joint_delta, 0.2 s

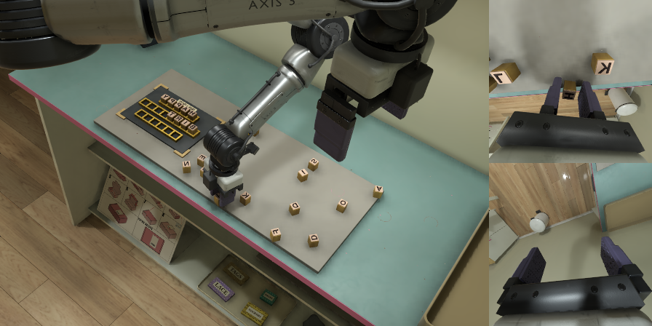R joints 113 4 -98 57 112 -97 53, 607 6 688, 0 0 -100, 0 100 0, 94. L joints 33 39 -109 103 23 -60 -4, 199 177 41, 0 0 -100, 99 -12 0, 31. Torso joints 731. Base. Camera 825 -394 1082, -47 48 -74, 67 74 6

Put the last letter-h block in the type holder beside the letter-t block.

L500500500500500500500469
